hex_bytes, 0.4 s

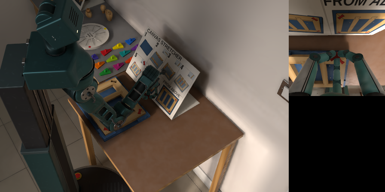R 27 1366 1154, 0 100 0, 9 0 -100, 9, tips 0 -12 152, 10 6 152, -13 7 152. Base. Camera 1457, 0 76 64, 100 0 0

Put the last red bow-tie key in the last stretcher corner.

4D64C288C7F280B6CCFFF800800800800800800800800800800800800
